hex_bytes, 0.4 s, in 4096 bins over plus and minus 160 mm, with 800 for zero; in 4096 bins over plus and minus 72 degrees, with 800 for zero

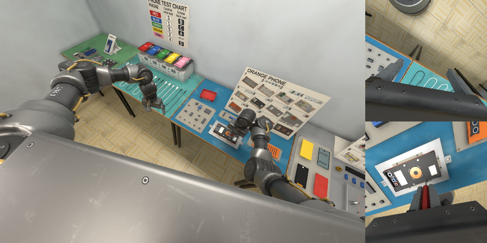R 328 747 345, 0 100 0, 74 0 -67, 16. L -179 671 480, 0 100 0, -97 0 26, 110. Base. Camera 840, 0 86 51, 100 0 0

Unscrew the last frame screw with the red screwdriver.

80580C7FF7FC7FC4F5FEE800800800800800800000800800800
